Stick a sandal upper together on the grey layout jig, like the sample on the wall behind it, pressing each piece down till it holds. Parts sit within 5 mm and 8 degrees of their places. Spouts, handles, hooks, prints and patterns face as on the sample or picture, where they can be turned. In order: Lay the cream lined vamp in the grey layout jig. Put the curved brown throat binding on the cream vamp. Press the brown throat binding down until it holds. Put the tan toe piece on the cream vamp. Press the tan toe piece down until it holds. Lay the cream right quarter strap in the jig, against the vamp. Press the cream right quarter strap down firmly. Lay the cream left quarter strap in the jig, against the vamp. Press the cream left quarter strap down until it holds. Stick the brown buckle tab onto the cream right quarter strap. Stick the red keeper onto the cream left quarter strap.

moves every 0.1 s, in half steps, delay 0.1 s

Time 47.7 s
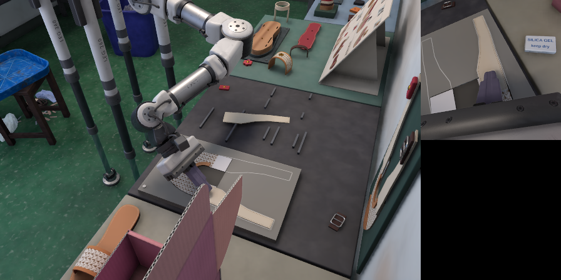C544 R490670380558569457440500420000e514620474

R500522500
R502524500
hold
hold
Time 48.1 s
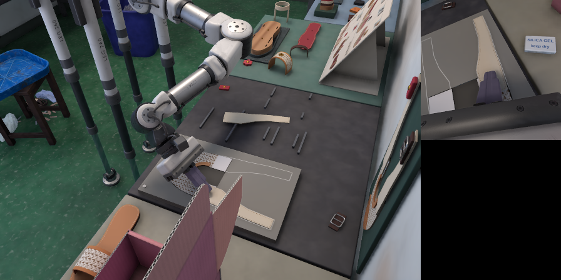C544 R490670380559568456441499420000e514620474

R502492502
R504464506504498504540
R517444521502492502540e515464511
R529446548500486500540e525444522
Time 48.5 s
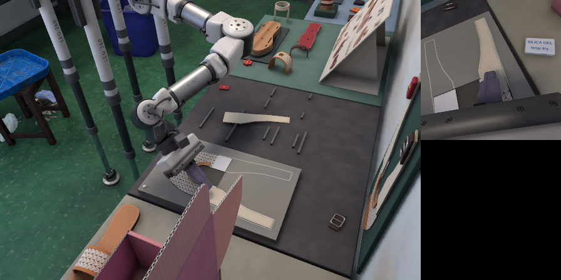C544 R491665382559569458442500418000e515617475

R545466577500480500540e535432539
R557484596502476500536e542440555
R563494607502474500500
R562498609502474498500
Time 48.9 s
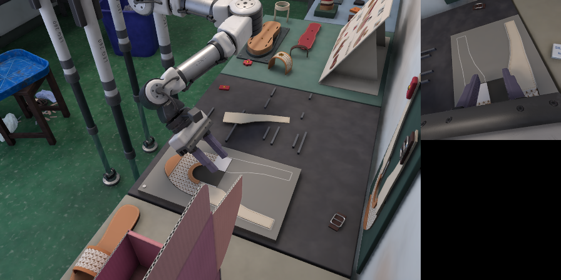C544 R503660402565569469457500410050e523606485

R562502611502474498500e535448571
R562502609502474498500e527422566
R562498611502474498500e525434572
R560500611502474500500e526470580
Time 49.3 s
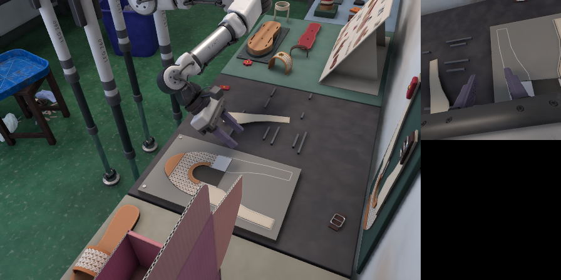C544 R514660421570569480471501404050e529596499

R562504611502476500500e520468582
R563506607502476500500e513456577
R557514600502476500500e509470571
R550522590502476500500e510496563
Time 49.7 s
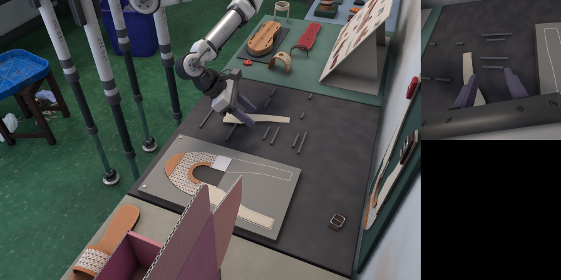C544 R527662445572569494489502401050e533589516

R535530569502480500500e509512545
R523530546500486500500e504514524
R511520521500492498500
R506508506
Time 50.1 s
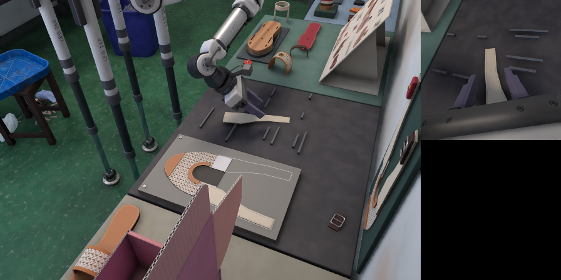C544 R531667453573569500498503400050e534591522

hold
R500500500
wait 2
R500518500
R498534500500500502500
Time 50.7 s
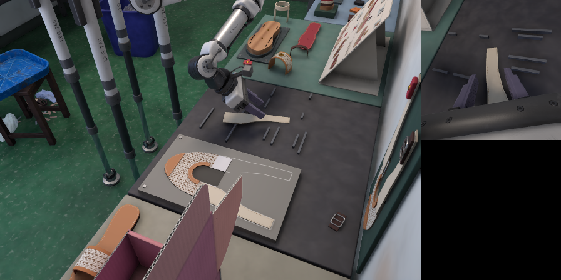C544 R531668453573568500498503400050e534592522

R498538500
R500528500
R500516500
hold
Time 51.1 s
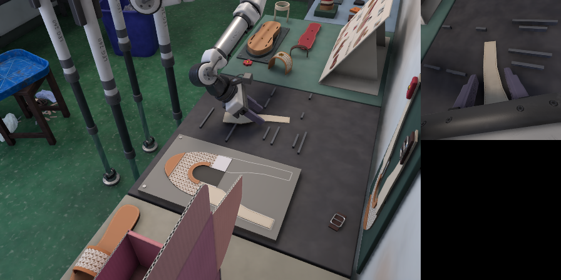C544 R531674453573569500498503400050e534595521

hold
R500500500500500500477
hold
hold
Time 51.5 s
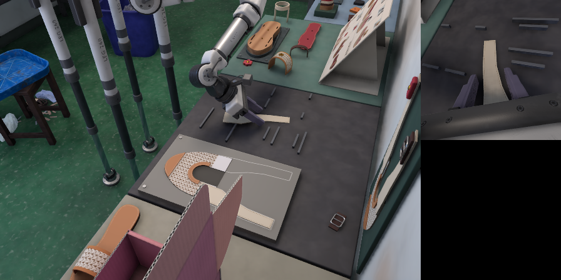C544 R531674453573569500498503400041e535596521

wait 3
R500500500500500500495
hold
hold
R498468496
R497440486498502500500
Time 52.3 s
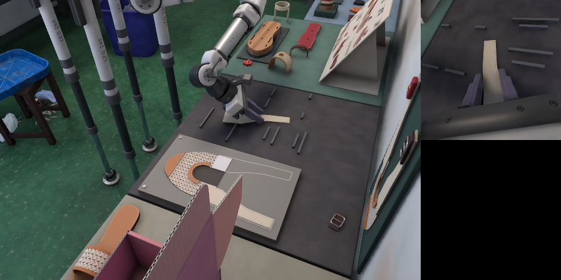C544 R531674453572569500498503400030e534595521

R495432462498506498500
R490448437500510498500
R486470413500512496500
R485484399498512496500
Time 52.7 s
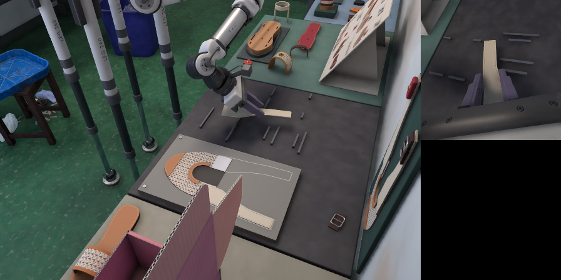C544 R529662442573568496492502400030e533590515

R482496392496514496500
R482500390496514498500
R482504390498514498500
R482506392498512498500
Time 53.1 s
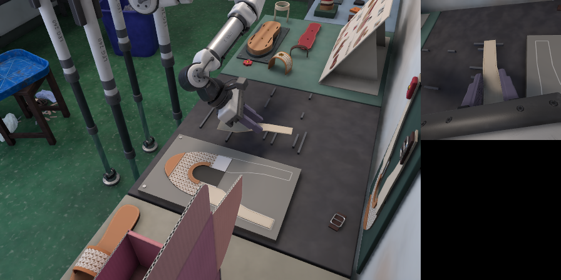C544 R526661423574566489485501401030e528593498

R483512401498512496500e471512432
R486522413498514498500e470518438
R489528433498512498500e477520454
R493530455498508498500e484520469
